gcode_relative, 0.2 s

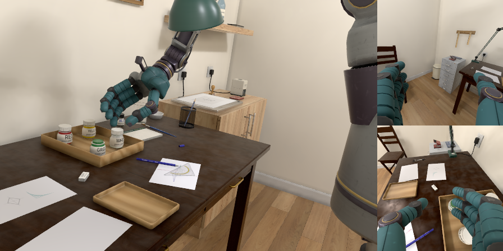R 164 -865 163, 80 -6 -60, -11 -99 -5, 73, tips 0 -53 232, 37 49 234, 0 49 234, -37 49 234. L 671 31 213, 64 -76 -7, -75 -65 11, 202, tips 0 120 232, 37 -117 234, 0 -117 234, -37 -117 234. Camera 984 -169 460, -85 -45 -27, -49 86 12

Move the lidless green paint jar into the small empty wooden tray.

T1 G91 G1 X5.5 Y-23.8 Z8.3 A-0.5 B3.8 C-2.5 S74.0
